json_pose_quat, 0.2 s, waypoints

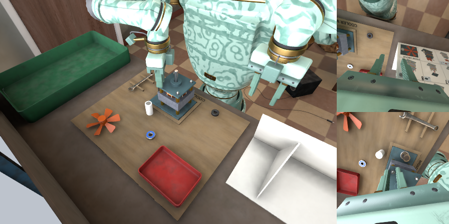R 432 -34 952, 1 1 -100, -85 -52 -1, 18. L 353 260 1010, 1 0 -100, -1 100 0, 46. Base. Camera 777 320 1375, -47 -44 -76, -66 75 -3
{"right": {"position": [0.432, -0.034, 0.952], "rotation": [0.004, -0.873, 0.487, -0.001], "gripper": 0.018}, "left": {"position": [0.353, 0.260, 1.010], "rotation": [0.005, -0.006, 1.000, 0.000], "gripper": 0.046}, "base": [0.000, 0.000, 0.000]}

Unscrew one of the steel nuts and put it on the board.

{"right": {"position": [0.431, -0.034, 0.952], "rotation": [0.002, -0.503, 0.864, 0.001]}, "left": {"position": [0.352, 0.259, 1.010], "rotation": [0.001, 0.000, 1.000, 0.000]}}
